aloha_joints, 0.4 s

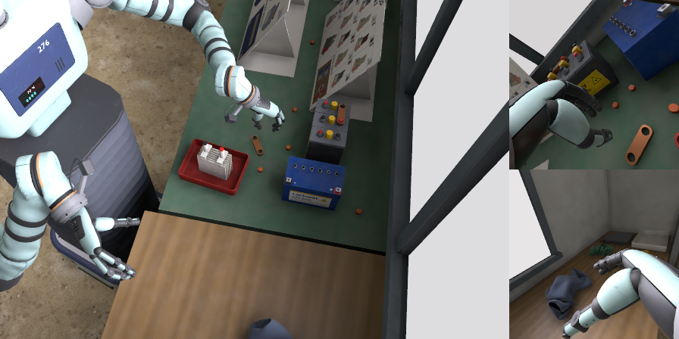R joints 37 31 -10 136 130 141 -132, 488 -218 348, 69 40 -61, 52 -86 2, 81, tips 13 -10 103, 18 89 104, 3 90 105. L joints 30 47 -32 107 54 -107 105, 500 293 97, 1 0 -100, -87 -50 0, 28, tips 12 -19 104, 20 -59 105, 6 -60 105. Torso joints 315. Base. Camera 811 -365 1153, -23 43 -87, 87 49 2
[0.531, 0.825, -0.556, 1.869, 0.940, -1.869, 1.832, 0.35, 0.012, -0.019, 0.104, 0.020, -0.059, 0.105, 0.006, -0.060, 0.105, 0.647, 0.543, -0.181, 2.380, 2.266, 2.465, -2.303, 1.00, 0.013, -0.010, 0.103, 0.018, 0.089, 0.104, 0.003, 0.090, 0.105, 0.315, 0.000, 0.000, 0.000]

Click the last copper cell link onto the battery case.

[0.466, 0.765, -0.620, 1.847, 0.810, -1.829, 1.889, 0.34, 0.012, -0.019, 0.104, 0.020, -0.059, 0.105, 0.006, -0.059, 0.105, 0.647, 0.542, -0.181, 2.379, 2.266, 2.464, -2.302, 1.00, 0.013, -0.010, 0.103, 0.018, 0.089, 0.104, 0.003, 0.090, 0.105, 0.315, 0.000, 0.000, 0.001]
